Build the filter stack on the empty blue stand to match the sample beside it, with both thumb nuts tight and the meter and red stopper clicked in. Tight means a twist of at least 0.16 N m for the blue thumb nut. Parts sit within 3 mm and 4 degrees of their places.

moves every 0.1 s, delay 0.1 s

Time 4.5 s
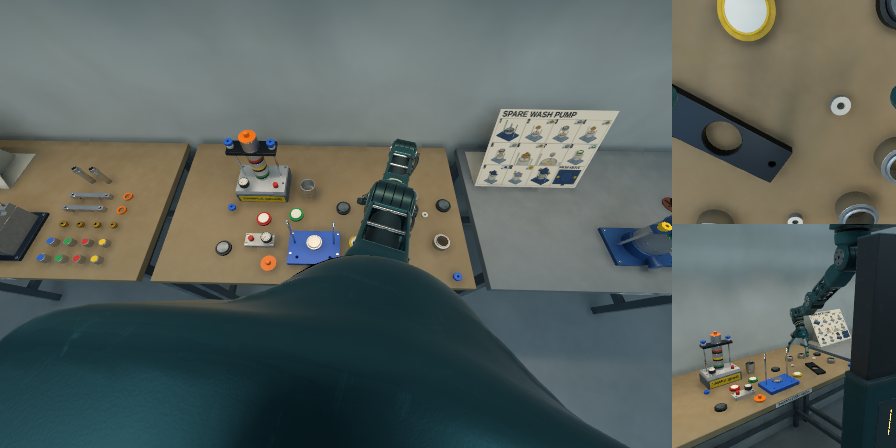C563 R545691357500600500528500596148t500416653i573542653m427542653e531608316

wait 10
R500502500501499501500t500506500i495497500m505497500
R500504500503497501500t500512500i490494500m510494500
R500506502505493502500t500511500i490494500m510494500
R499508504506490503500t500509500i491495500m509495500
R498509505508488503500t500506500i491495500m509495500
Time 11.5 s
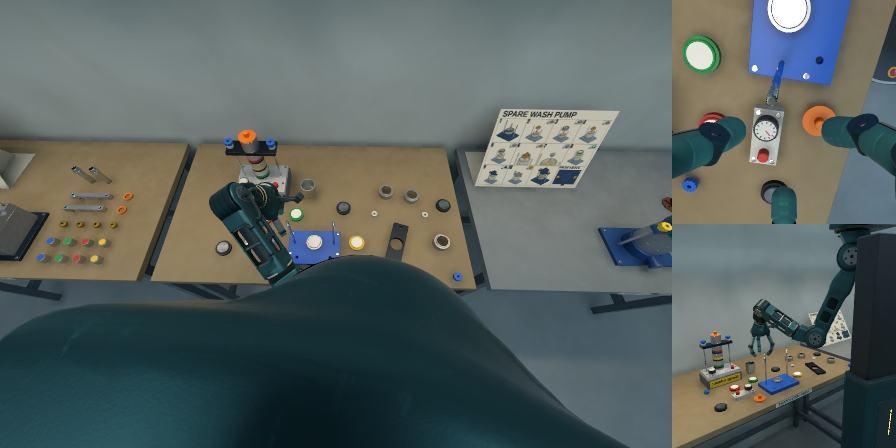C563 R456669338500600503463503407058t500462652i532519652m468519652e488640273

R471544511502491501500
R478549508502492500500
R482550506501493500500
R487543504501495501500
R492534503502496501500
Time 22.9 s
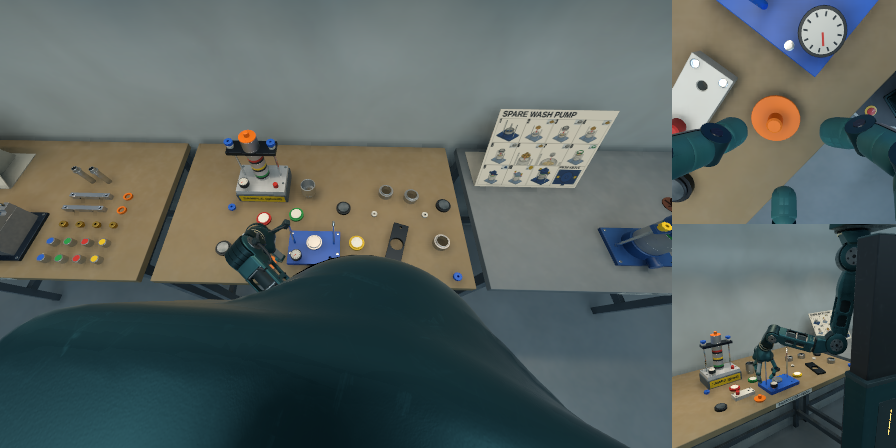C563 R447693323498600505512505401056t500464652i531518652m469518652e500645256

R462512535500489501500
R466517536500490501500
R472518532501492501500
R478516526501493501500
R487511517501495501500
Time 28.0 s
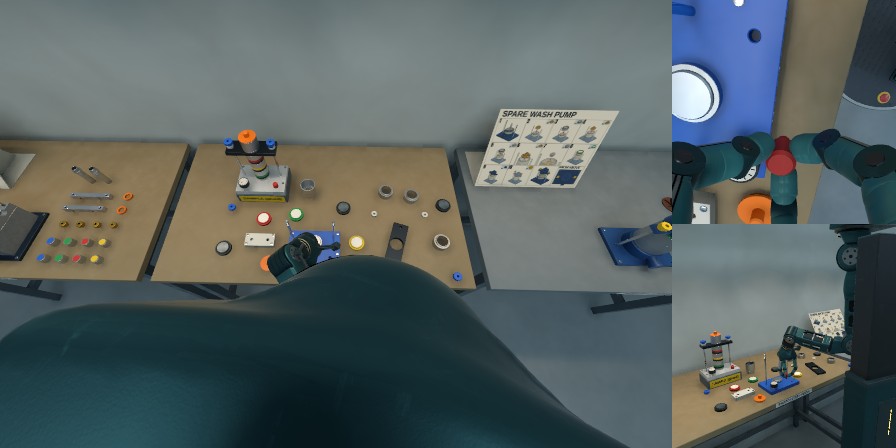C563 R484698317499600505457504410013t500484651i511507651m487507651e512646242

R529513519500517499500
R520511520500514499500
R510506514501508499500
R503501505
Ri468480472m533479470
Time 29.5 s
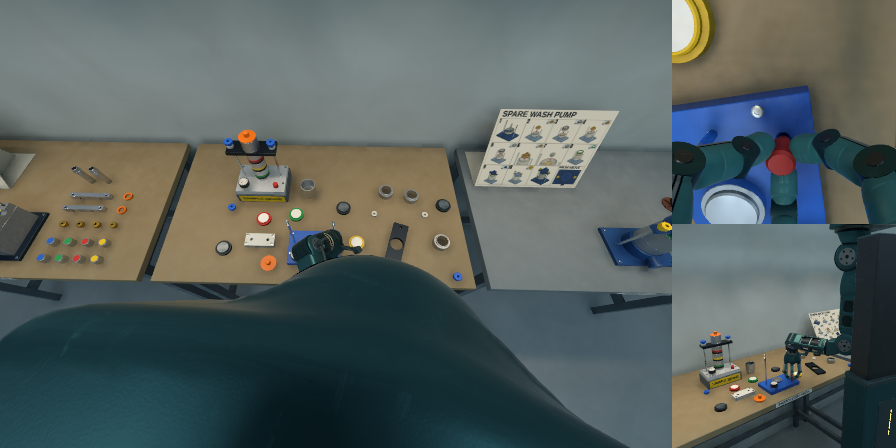C563 R499710326501600506435506425013t500484651i511507651m487507651e509646247

R500507500i468480473m533479471
R500504500i468480473m533479471
Ri468480473m533479471
Ri468480473m533479471
Ri468480473m533479471
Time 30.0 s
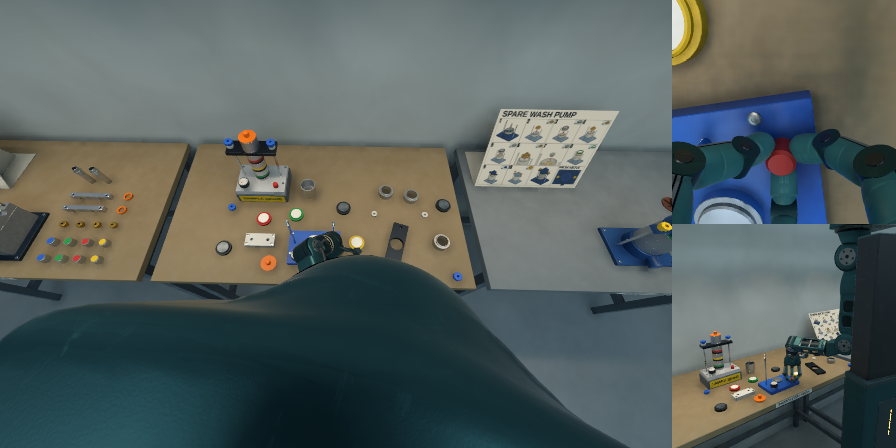C563 R499713326501600507435506425013t500484651i511507651m487507651e509646247

Ri468480473m533479471
R500503500i468480473m533479471
R500504500i469480473m533479471
R500506500i469480473m533479471
R500509500i469480473m533479471
R500511500i469480473m533479471
R500512499i467481472
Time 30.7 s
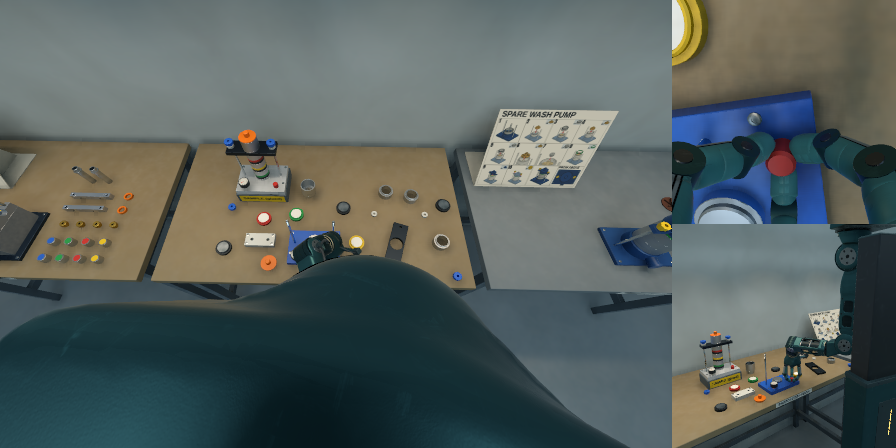C563 R499713327501600507435506425012t500484651i511507650m488507651e509646248

R500512500
hold
hold
R500510500
R500508500
R500504500
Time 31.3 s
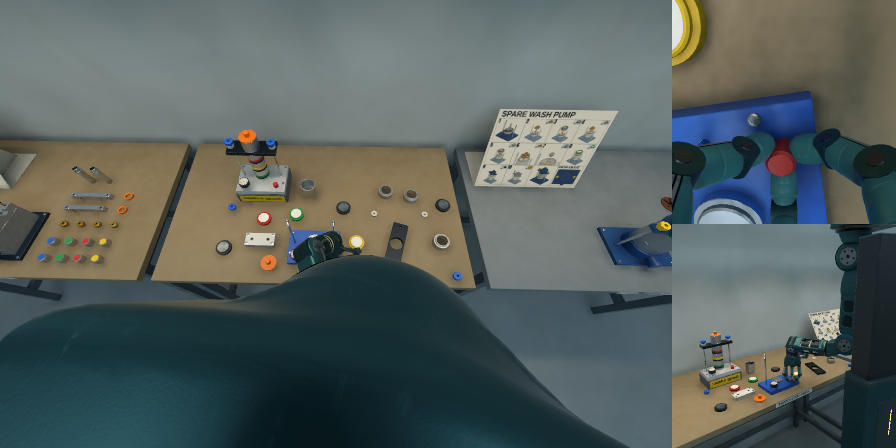C563 R499713327501600507435506425012t500484651i511507650m488507651e508646249

R500501500
R500498500
R500497500
R500497500
hold
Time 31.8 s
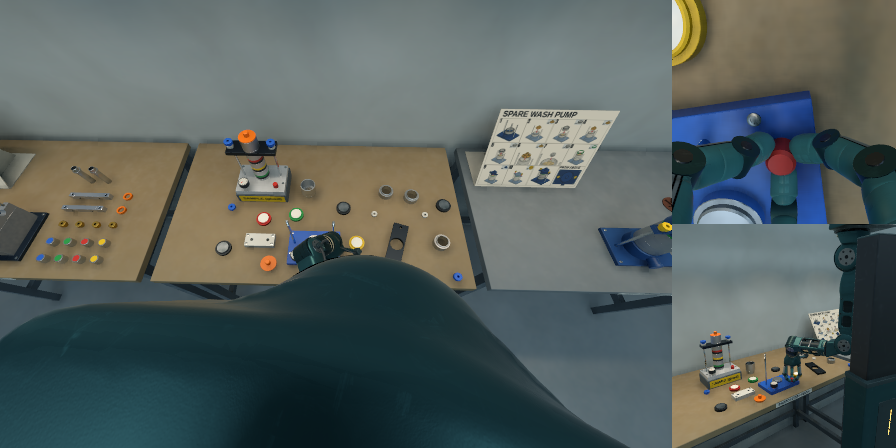C563 R499713325501600506435506425012t500484651i511507651m487507651e509646247

hold
R500497500t500515492i481489488m519489488
R500496500t500500499i499500500m501500500
Rt500499500i501500500m499500500
Rt500499500m499501500
Rt500499500i501500499m499500499
Rt500498500i501501499m499501499
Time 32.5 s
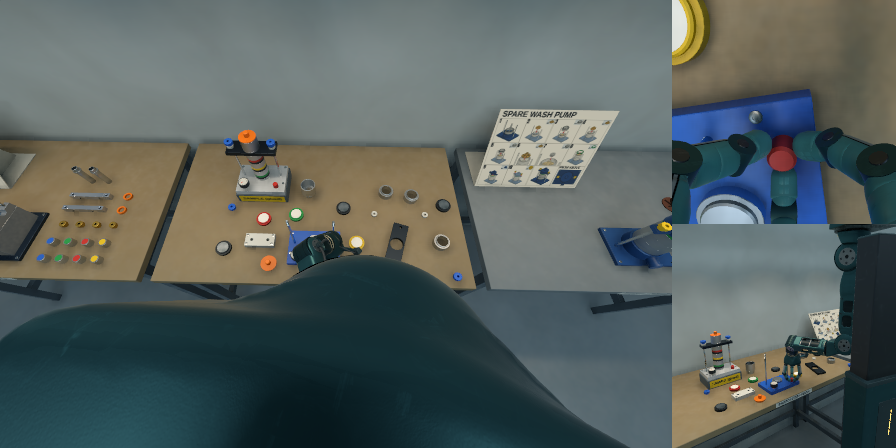C563 R499712326501600506435506425018t500481652i514508652m485509652e509646247

Rt500490500i509505500m491505500
Rt500485500i515509500m486508500
Rt500482501i518510501m483510501
Rt500482501i518510501m483510501
Rt500487500i514508500m487508500
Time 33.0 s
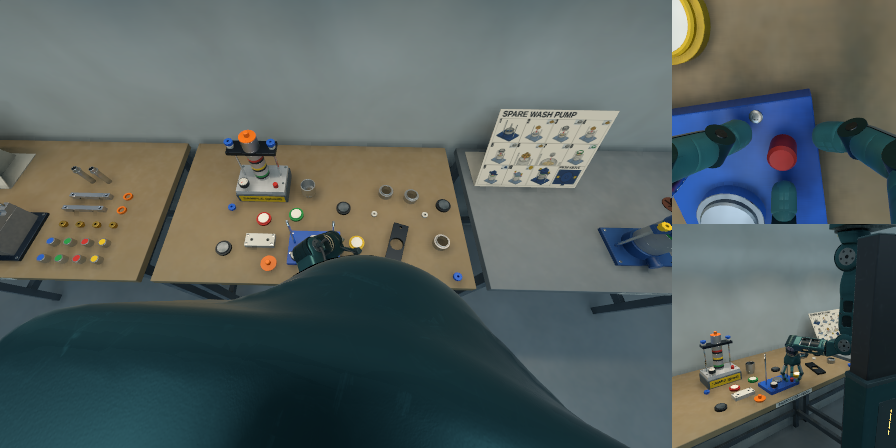C563 R499712326501600506435506425052t500464652i529517652m471517652e509646247

Ri509505500
hold
Rm498501500
hold
hold
R498493497500499500500
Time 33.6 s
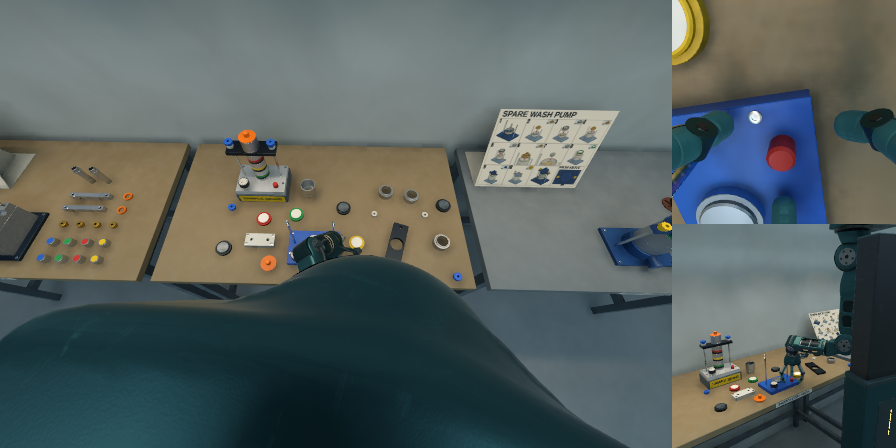C563 R499712326501600506435506425075t500454652i540523652m460523652e509646247

R494480492499497500500
R484472486499494500500
R472471480499490500500
R460475480498486499500
R452481486498483499500
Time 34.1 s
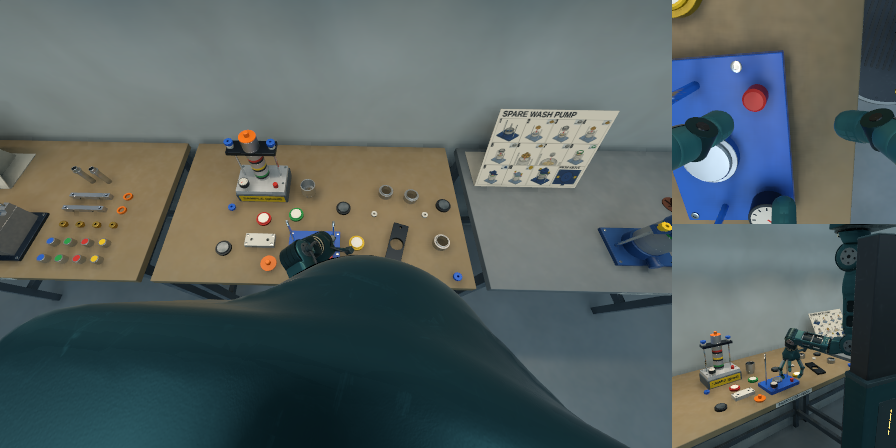C563 R490700319501600506444505417076t500454652i540523652m460523652e511646243

R447487494498481500500
R445492499498481500500
R444494503498481500500
R444494506498481500500
R445495509499481501500
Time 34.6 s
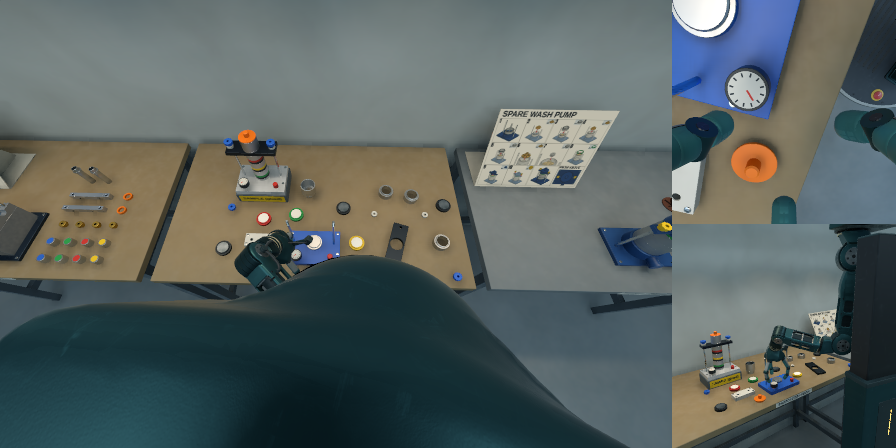C563 R461694317502600503476504403076t500454652i540523652m460523652e505646251

R446497513499481501500
R448497516499481500500
R448497518499481500500
R448497519499481501500
R449496520499482501500
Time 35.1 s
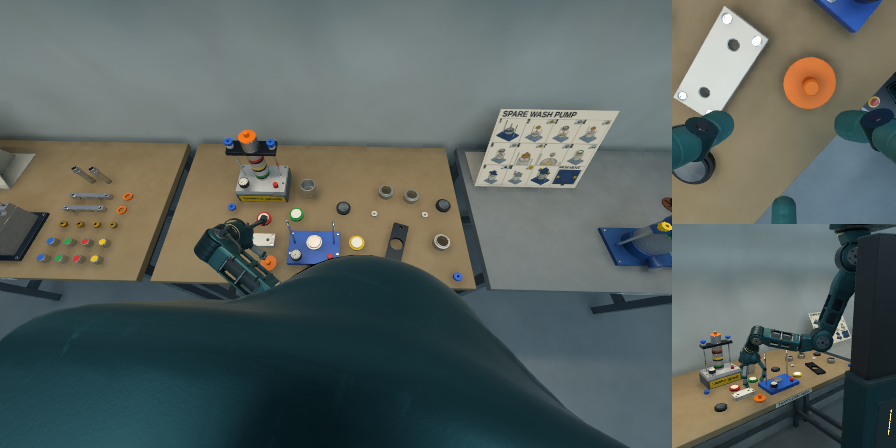C563 R431692324502600502513501401076t500454652i540523652m460523652e487641265

R449494520499482501500
R448494520500481501500
R453495518500483501500
R461497515499487501500
R475499510499492502500
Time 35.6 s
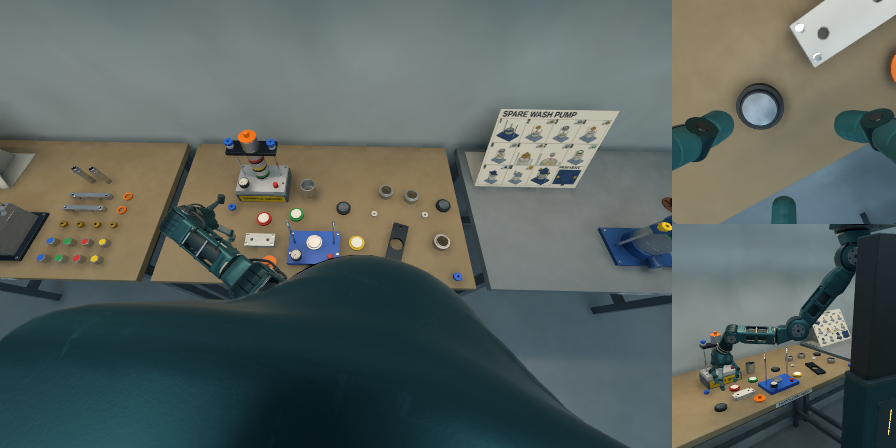C563 R404690335501600500544500410076t500454652i540523652m460523652e466628279

R490499504
hold
hold
hold
hold
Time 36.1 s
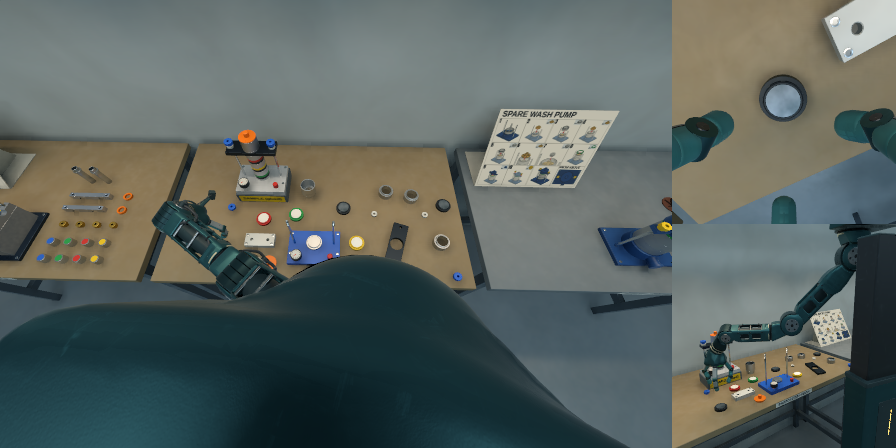C563 R399689336500600500549500413076t500454652i540523652m460523652e461623283

hold
R500501501
R500501501
hold
hold
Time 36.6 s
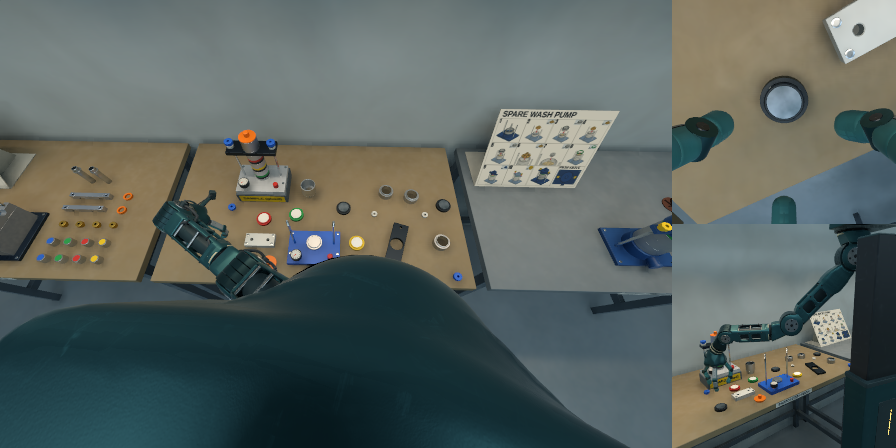C563 R400690337500600500549500413076t500454652i540523652m460523652e461623283

hold
R500502500
R500508500e499508500
R500516500e500517500
R500523500e499521500
R500527500e499520500
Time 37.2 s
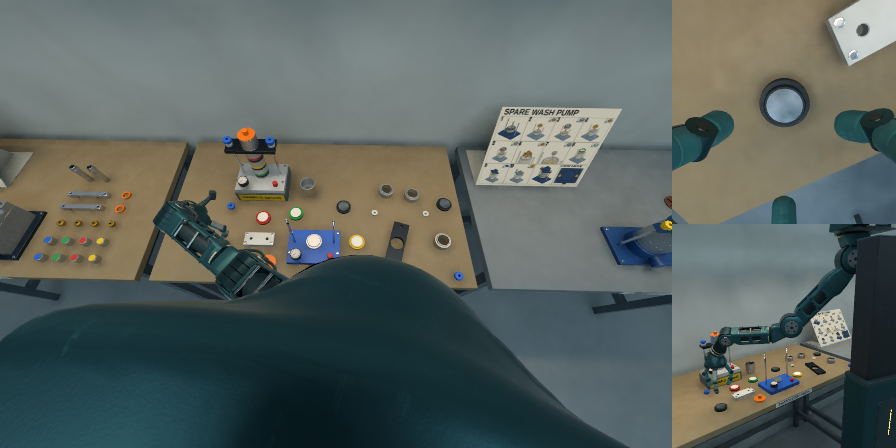C563 R400690337500600500549500413076t500454652i540523652m460523652e461623283

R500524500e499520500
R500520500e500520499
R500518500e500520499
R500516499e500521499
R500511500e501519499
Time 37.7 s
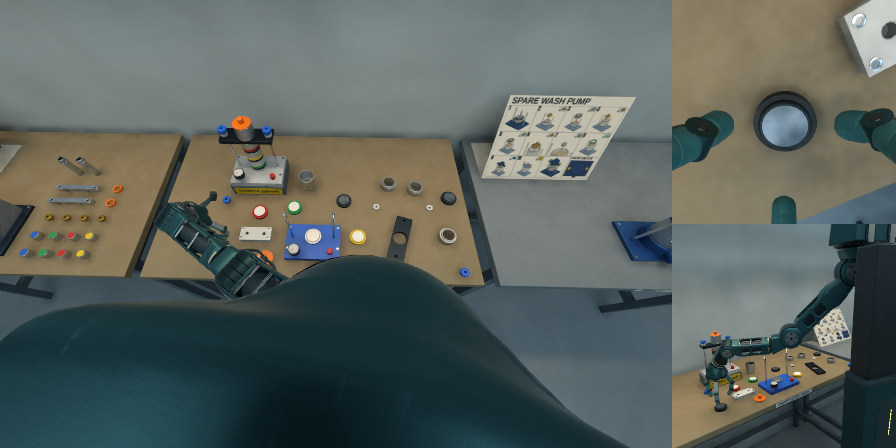C563 R399691337500600500549500413076t500454652i540523652m460523652e461622283

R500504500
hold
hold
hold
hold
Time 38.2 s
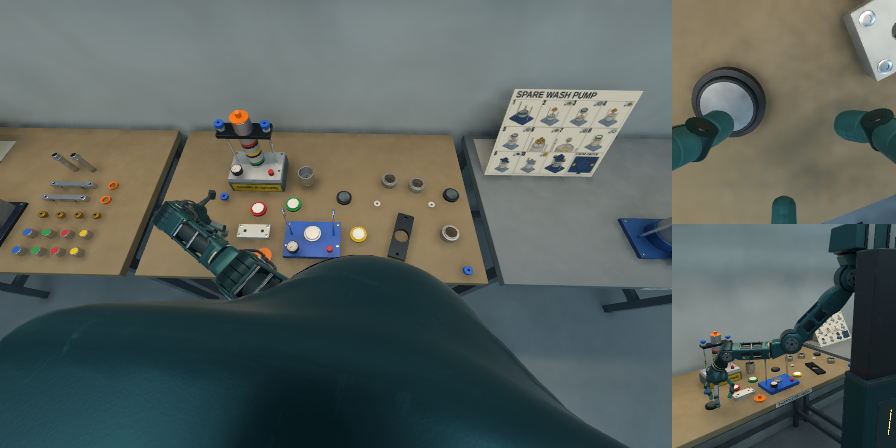C563 R399690337500600500549500413076t500454652i540523652m460523652e461623283

hold
hold
R508495494
R515490488
R519489485
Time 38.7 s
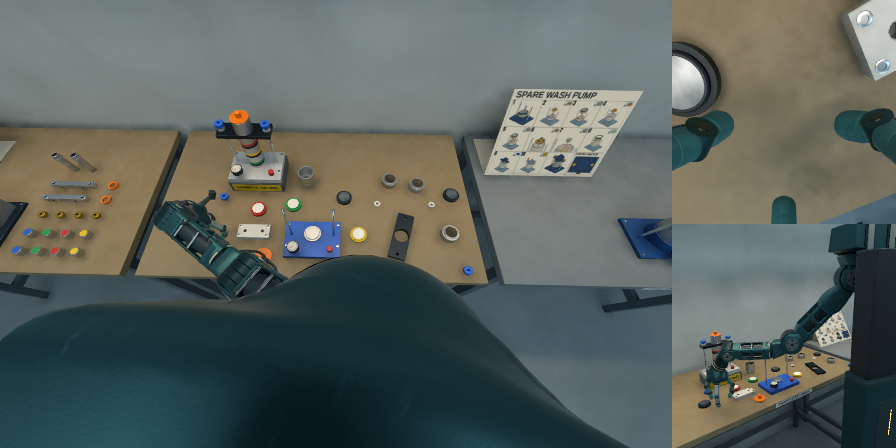C563 R401689336500600500548500413076t500454652i540523652m460523652e463624281

R517489485
R511494491
R503499498500500499500
hold
R499500500
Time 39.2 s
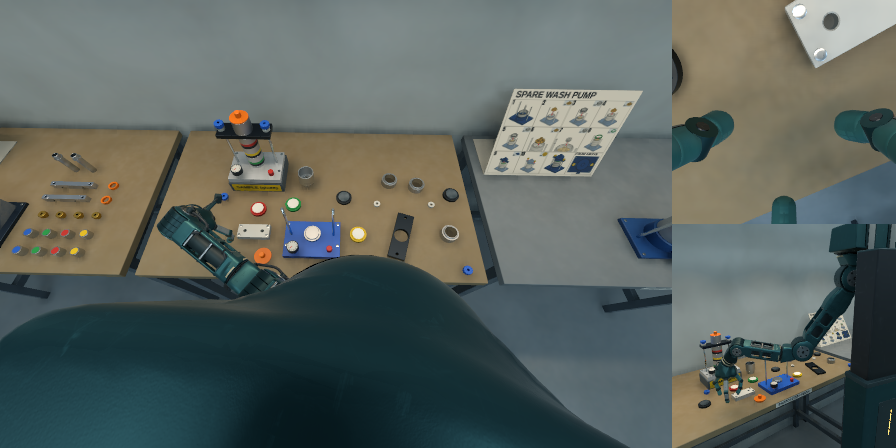C563 R407685330500600500549500413076t500454652i540523652m460523652e469631276

hold
B501500500
B509500497
B523500493
B538500489
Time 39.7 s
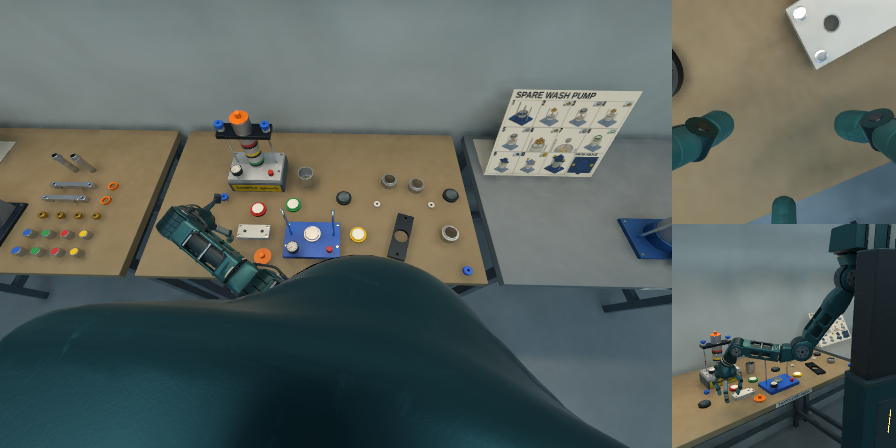C563 R407684331500600500549500413076t500454652i540523652m460523652e470631277

B549499486
B552499485
B548499487
B539500490
B525500494
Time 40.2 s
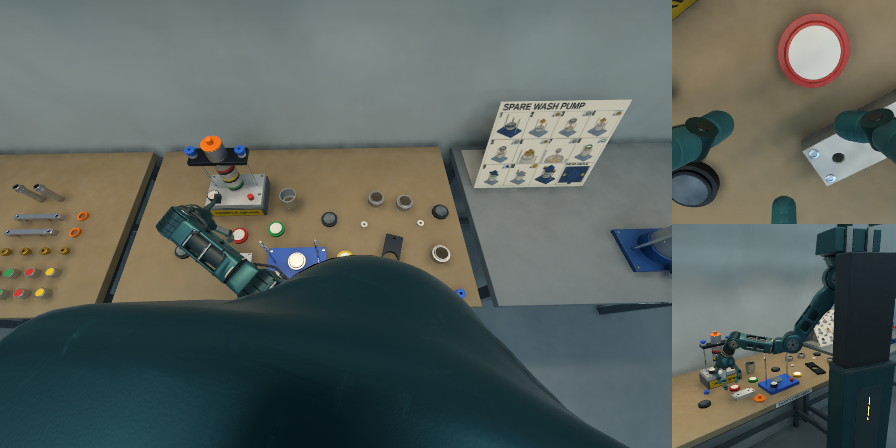C563 R407685329500600499548500413076t500454652i540523652m460523652e469631274

hold
hold
R490490494500498500500 B500500500
R481480492500496500500
R473474491500494500500
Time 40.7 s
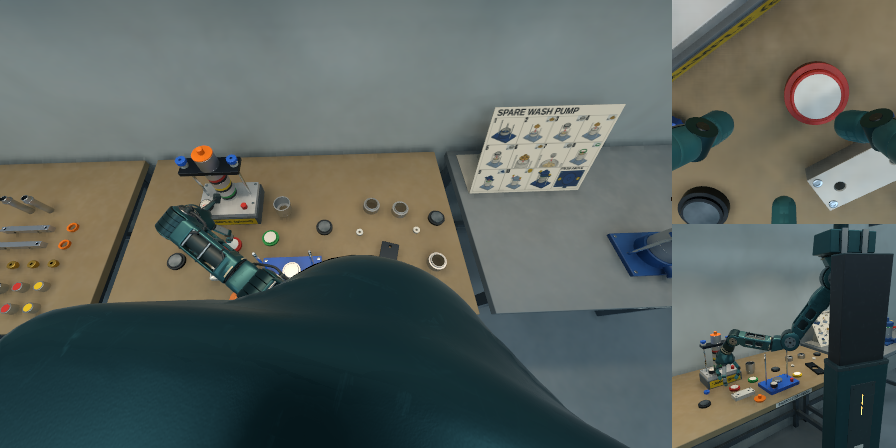C563 R406683330500600500550500413076t500454652i540523652m460523652e469631277

R466470488500493500500
R461469485500493500500
R459470483500493500500
R460476483500492500500
R463483485500493500500
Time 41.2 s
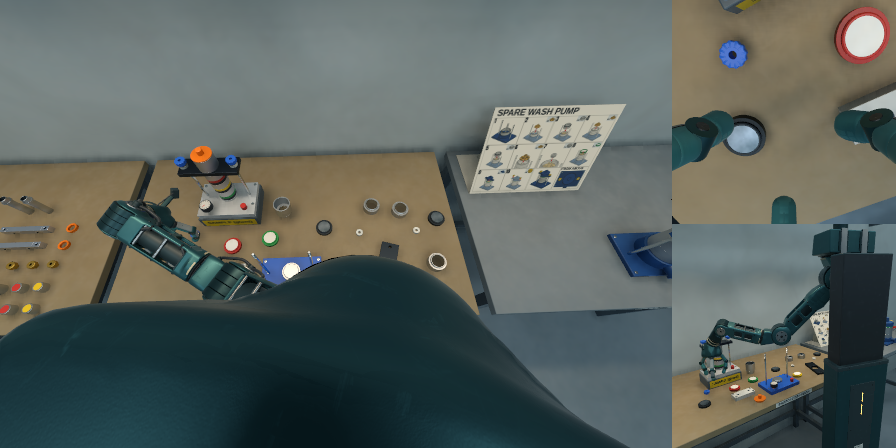C563 R387667322500600500560500420076t500454652i540523652m460523652e455620277

R468493487500494500500
R475501490500495501500
R486503494
hold
hold
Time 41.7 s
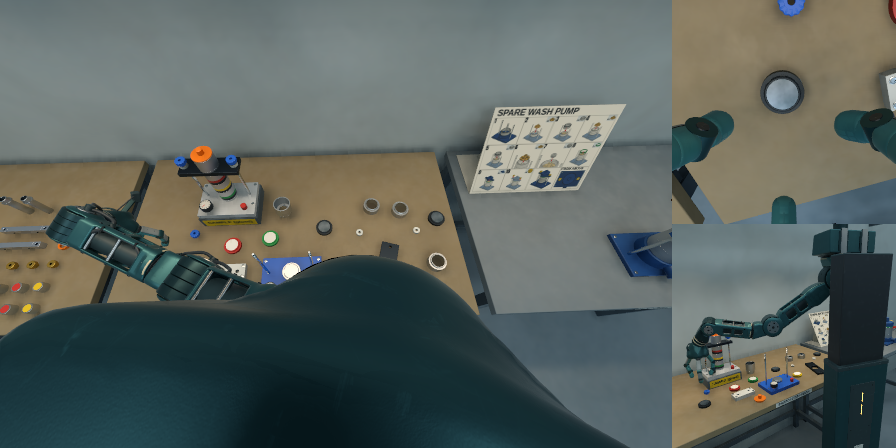C563 R372664316500600500568500427076t500454652i540523652m460523652e444609276

hold
hold
hold
R500502500
R500507500e500507500
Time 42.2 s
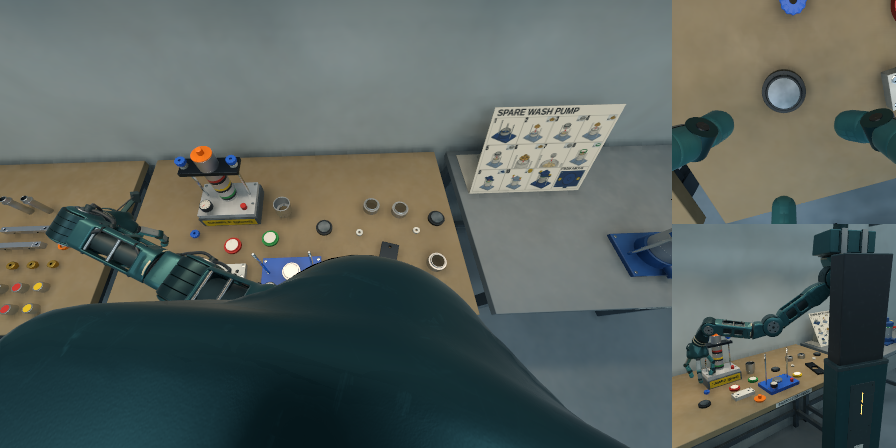C563 R372664316500600500568500426076t500454652i540523652m460523652e444609276

R500515500e500516500
R500522500e500521500
R500526500e500521500
R500523500e500520500
R500520500e500520500
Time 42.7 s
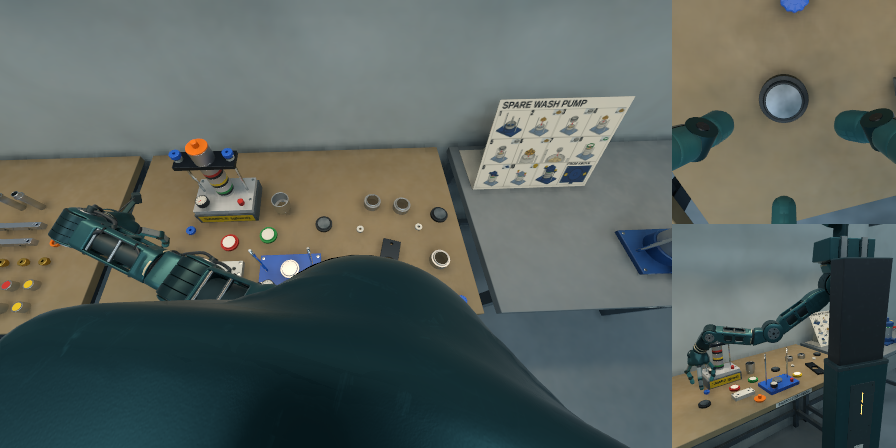C563 R372665316500600500568500426076t500454652i540523652m460523652e444609276

R500519500e500520500
R500519500e500520500
R500520500e500520500
R500520500e500520500
R501516500e500520500
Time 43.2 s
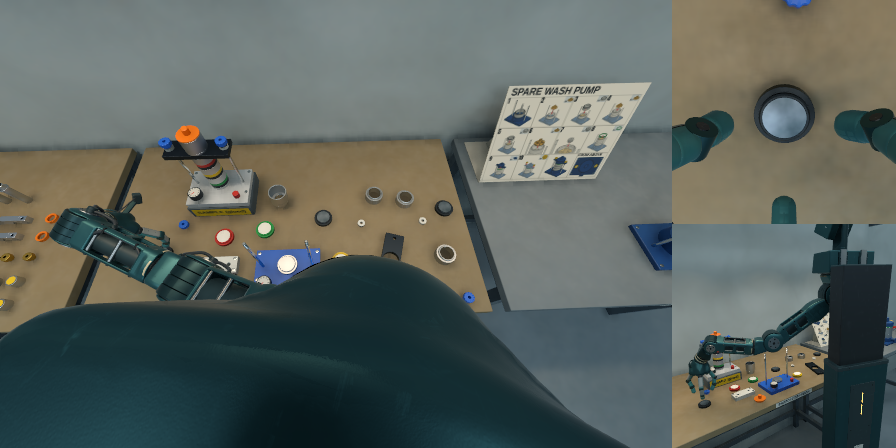C563 R372666316500600500568500426076t500454652i540523652m460523652e444609276

R501508500e500515500
hold
hold
hold
hold
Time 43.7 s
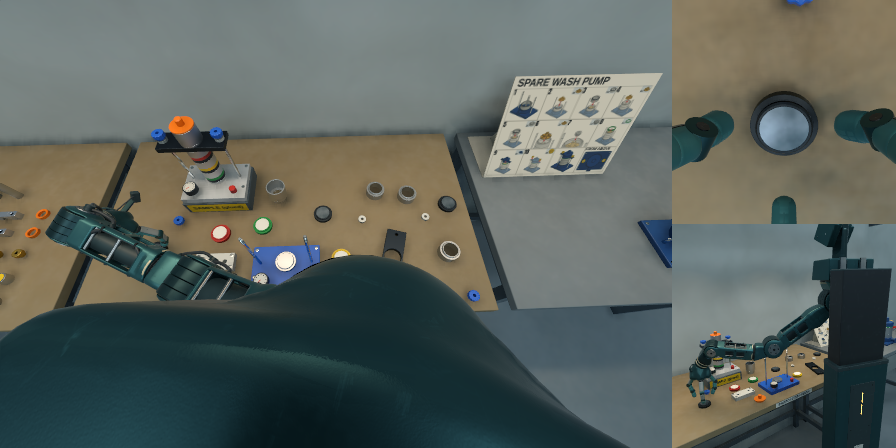C563 R372664316500600500568500426076t500454652i540523652m460523652e444609276

R501507501t500501500i499500500m501500500
R501515501t500503500i496498500m504498500
R501520501t500515497i481489495m519489495
R501522501t500503500i497498500m504498500
R501517501t500499501i502501501m498501501
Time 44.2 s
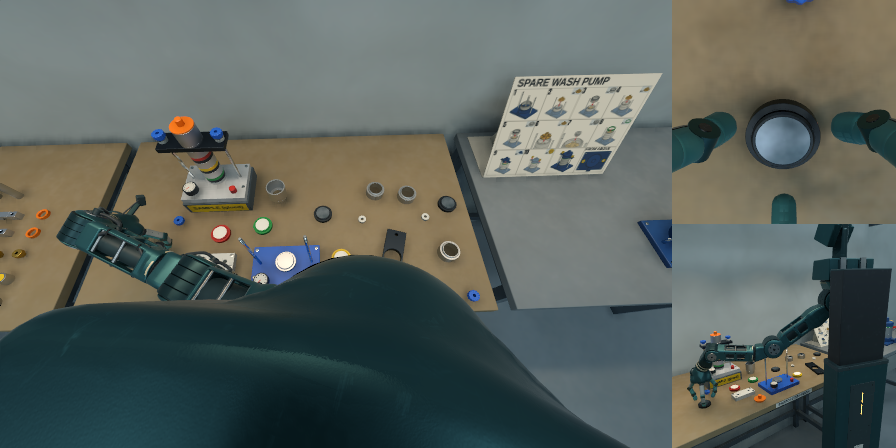C563 R372669316500600500568500426065t500458652i535520652m465520652e444610276

R500509500
Rm495503501
Rt500499500i503502501m495503501
hold
Ri504502501m495503501
Rt500503500i499499501m501500501
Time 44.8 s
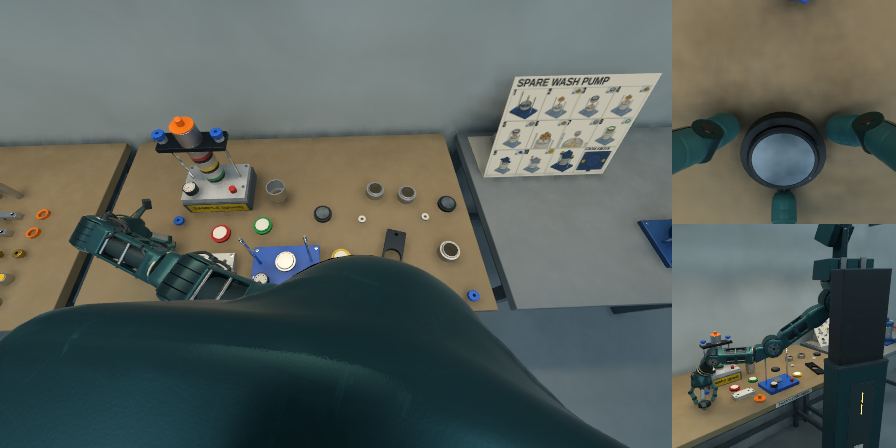C563 R372674317500600500568500426066t500457653i535520652m464521652e444609277

Rt500505500i496498500m504498500
Rt500505500
Rt500505500i496497500m504497500
Rt500505500i496498500m504498500
Rt500505500i496498500m504498500
Rt500505500i496498500m504498500
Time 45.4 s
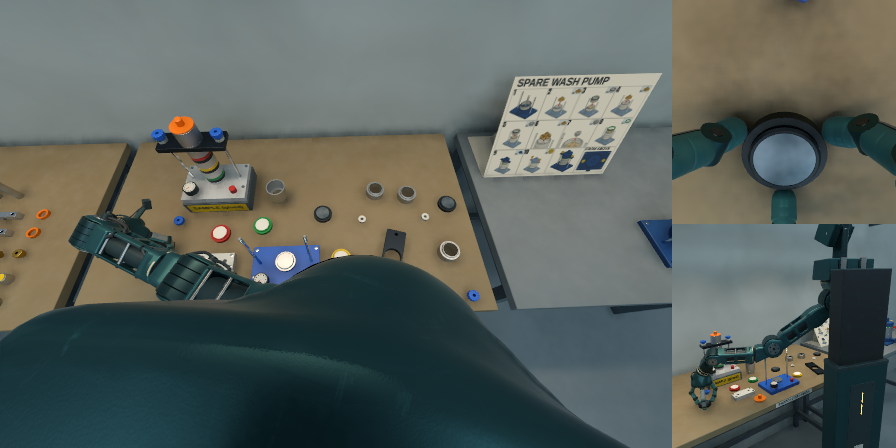C563 R372674317500600500568500426057t500464653i532519652m467519652e444609277

Rt500501500i499500500m501500500
Rt500504499i495497499m504497499
Rt500505498i494497498m506497498
Rt500506498i494496498
R501501500
R501499500m506497499
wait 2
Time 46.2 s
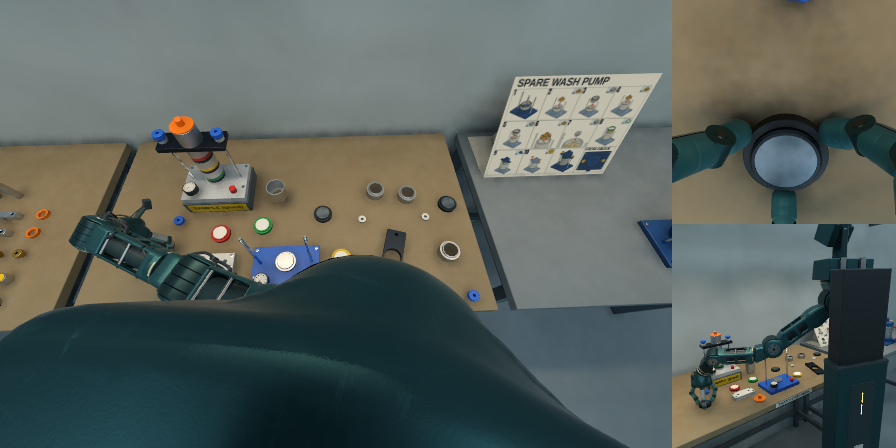C563 R372674317500600500568500426053t500467652i531518652m469518652e444609277

hold
hold
R500499499
R500498499
hold
hold
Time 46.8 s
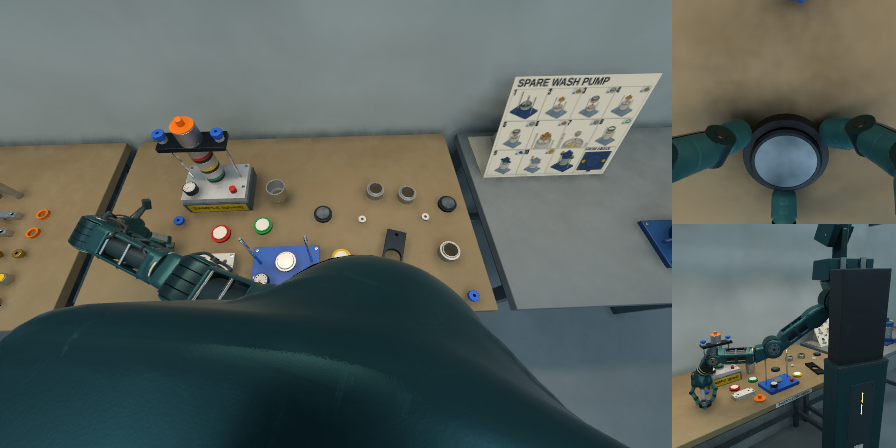C563 R372673316500600500568500426053t500467652i531518652m469518652e445610276

hold
R500499500
R500494500e500494500
R500487500e500487500
R500482500e500481500
R501477500e500480500
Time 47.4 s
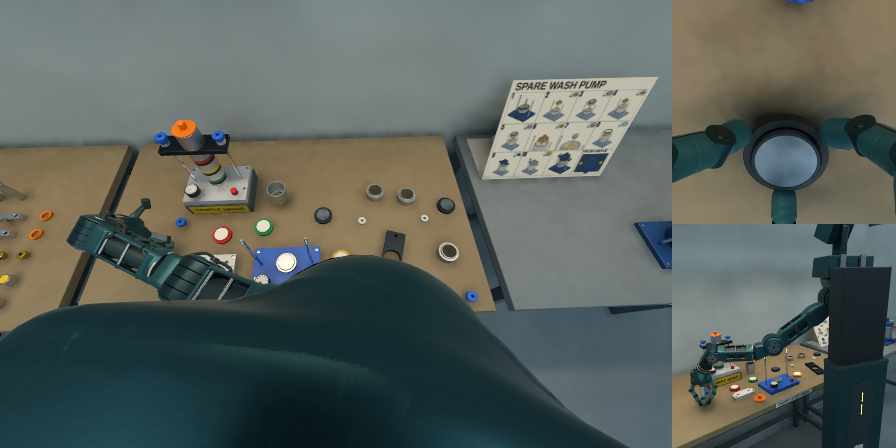C563 R372673316500600500568500426053t500467652i531518652m469518652e445611276

R501472500e500480500
R501476500e500479500
R500478500e499478500
R500479500e499478500
R500479500e500479500
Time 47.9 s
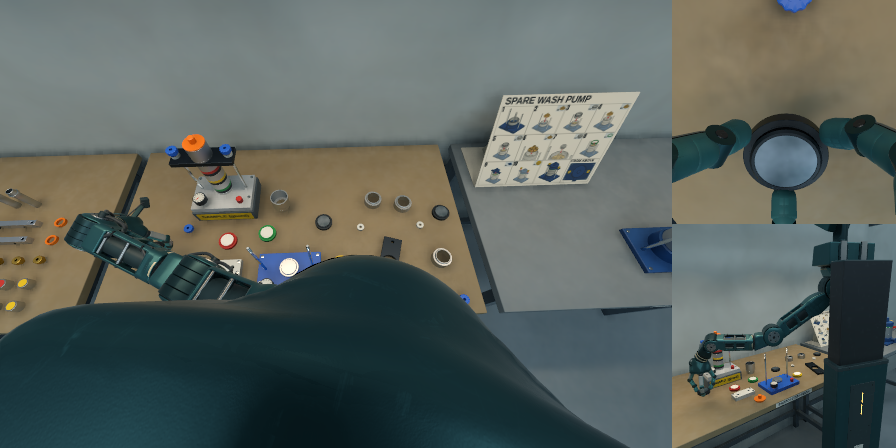C563 R372671316500600500568500426053t500467652i531518652m469518652e445611276

R500479500e500479500
R500479500e500479500
R500479500e500479500
R500480500e500479500
R500480500e500479500
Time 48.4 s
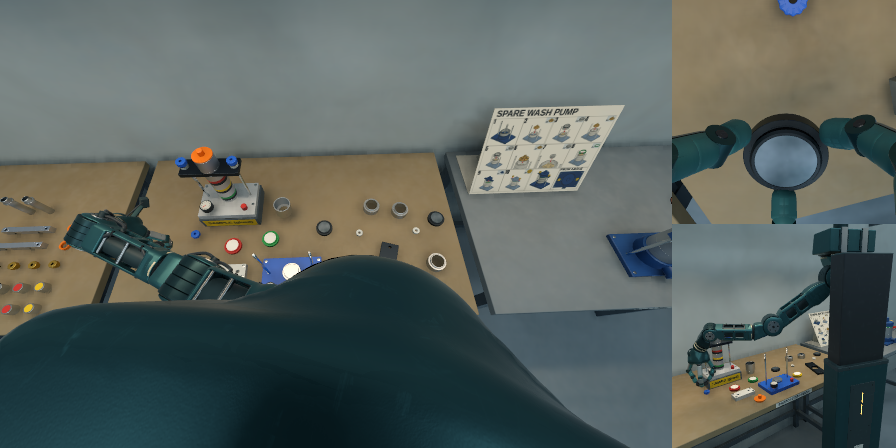C563 R372671316500600500568500426053t500467652i531518652m469518652e445611276

R500479500e500480500
R500480500e500481500
R501483499e500481500
R501487499e500479500
R500493500
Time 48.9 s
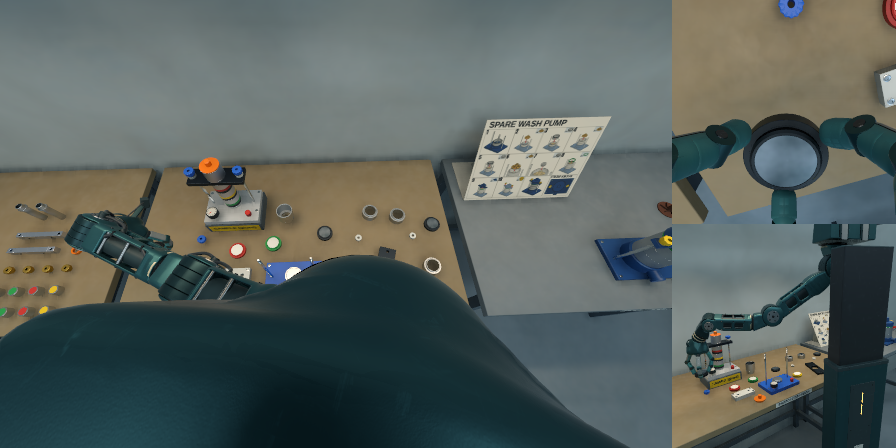C563 R372672316500600500568500426053t500467652i531518652m469518652e445611276

R500498500
hold
hold
hold
R513495499500502500500
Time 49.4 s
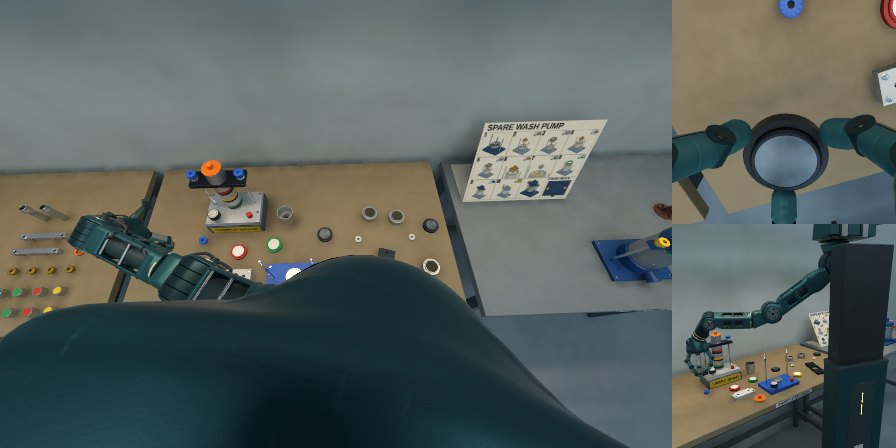C563 R372673316500600500568500426053t500467652i531518652m469518652e445610276

R528491498500505500500
R542488497500507500500
R550484496500509499500
R554484495500510499500
R554484495500511499500
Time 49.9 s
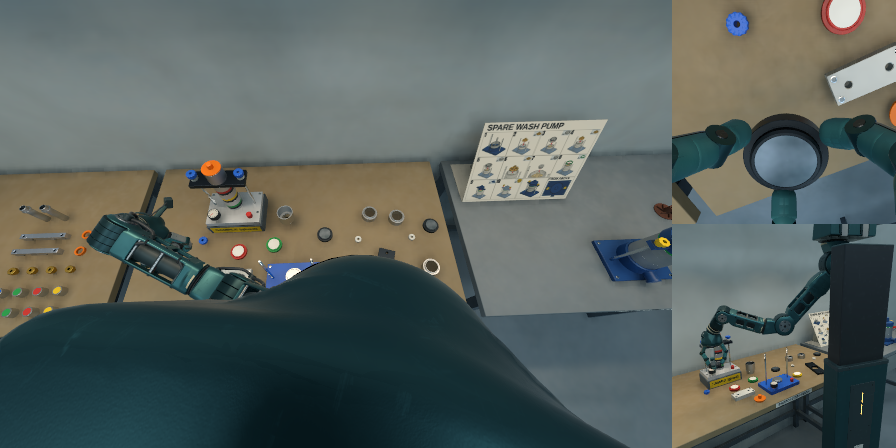C563 R391667315499600501559501419053t500467652i531518652m469518652e457625273

R555485496500512499500
R554486496499513499500
R554487495499513499500
R555488495499512499500
R555490494499512498500
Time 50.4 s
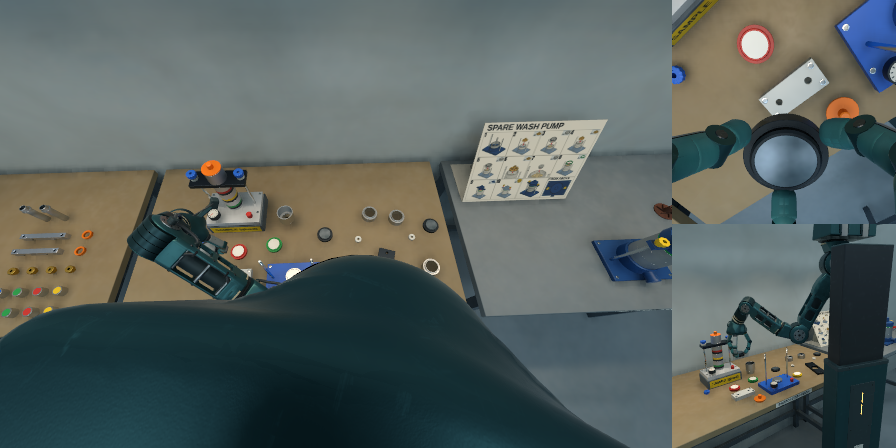C563 R421659312499600501539501408053t500467652i531518652m469518652e475637268

R556492494500513498500
R556495494500512499500
R556498494500512499500i494498499
R555505494499511499500
R553514494499511499500
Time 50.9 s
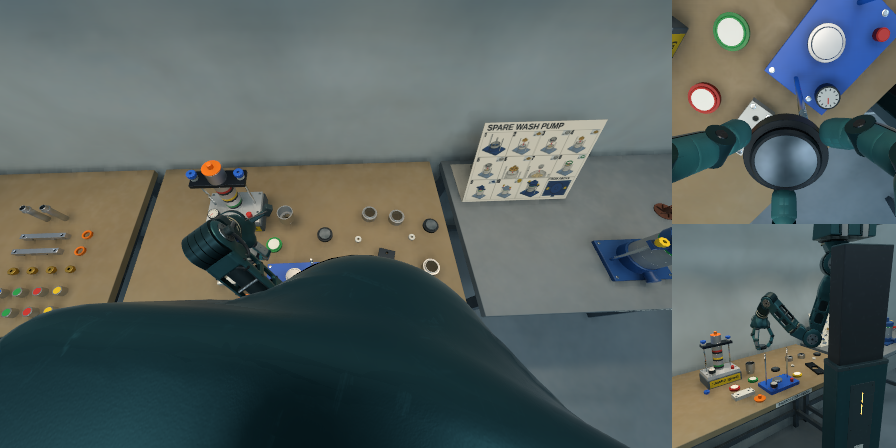C563 R451657309499600501517501401053t500467652i531518652m469518652e491643262

R546526495500510499500
R536536496500509499500
R523545497500509499500
R511551498500509499500
R503554500501508499500
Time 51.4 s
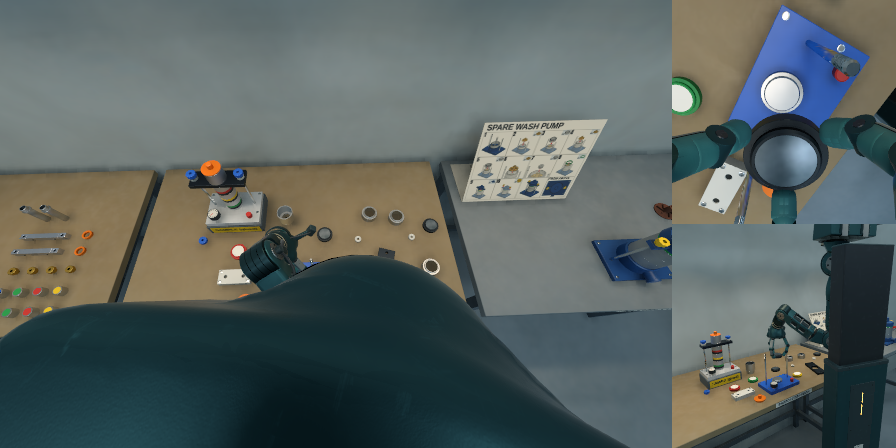C563 R470675307500600500499500400053t500467652i531518652m469518652e509646247

R498553502501507500500
R496545502501506500500
R496533501501504500500
R497518501t500505499i494498499
Ri494498499
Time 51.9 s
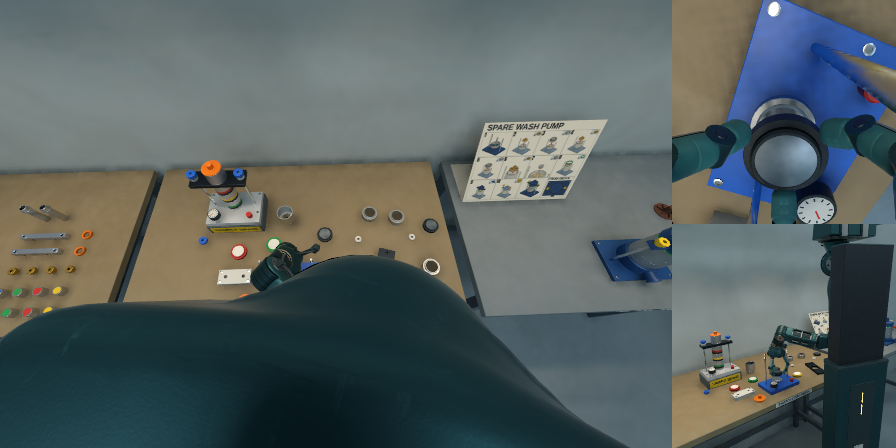C563 R469699307501600500488500401053t500467652i531518652m469518652e514646243

Ri494498499
Ri494498499
R500500500i494498499
R500503500i494498499
R501507500i494498499
R501510500i494498499
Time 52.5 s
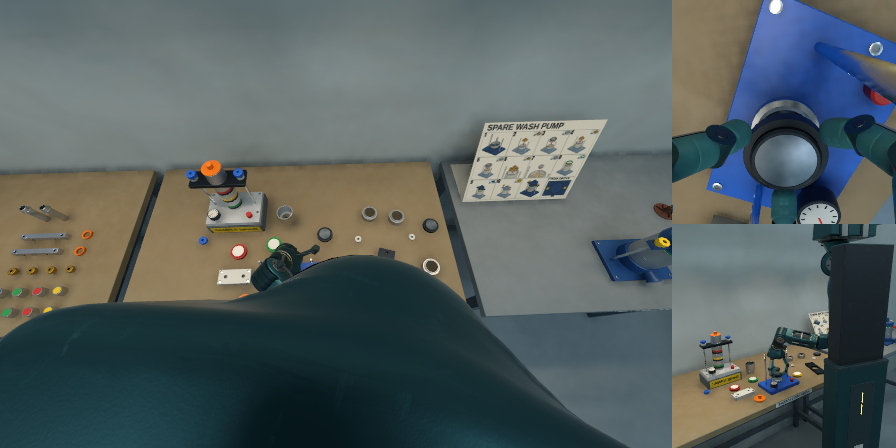C563 R469700308500600501488501401053t500467653i531518653m469518652e514646243

R501511500i494498498m506497498
R500510500i494498498m506497498
R500508500i494498498m506497498
R500505500i494498499m506497499
R500503500i494498499m506497499
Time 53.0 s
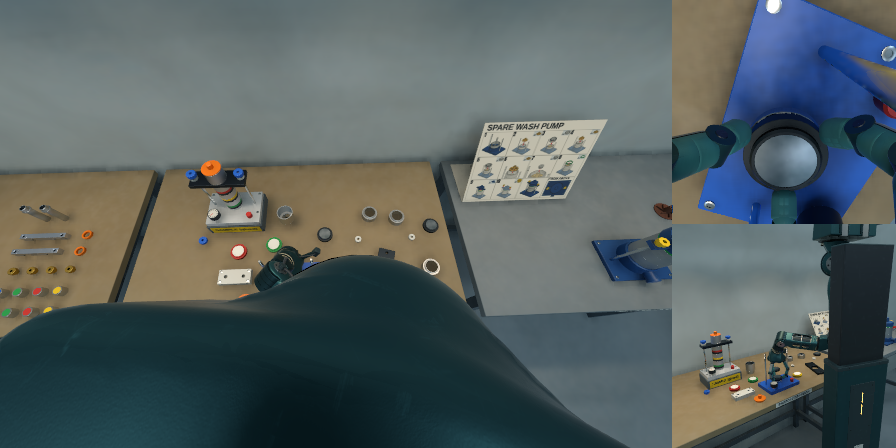C563 R469706308500600501488501401053t500466653i531518652m469518652e514646243

Ri494498499
Ri494498499
Ri494498499
Ri494498499
Ri494498499
Ri494498499
R500501500i494498499
Ri494498499
R500501500i494498499
Ri494498499
Ri494498499
Ri494498499
Rt500502499i497499499m503498499
Rt500499500i499500500m501500500
Ri501500500m499501500
Rt500499500i502501500m498501500
R500500500t500498500i502501500m498501500
Rt500497500i503502500m497501500
